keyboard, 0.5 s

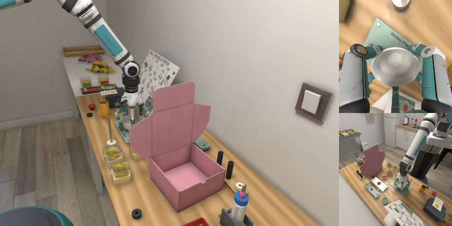R -155 549 974, 0 100 0, -14 0 99, 97, tips 0 -57 146, 54 -18 146, 33 45 146, -33 45 147, -53 -18 146. Base. Camera 606, 1 46 89, 100 -3 0

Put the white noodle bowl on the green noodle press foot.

> r2 z4 thumb 0 -10 1 index 19 -9 3 middle 12 16 3 ring -12 15 3 little -19 -7 3
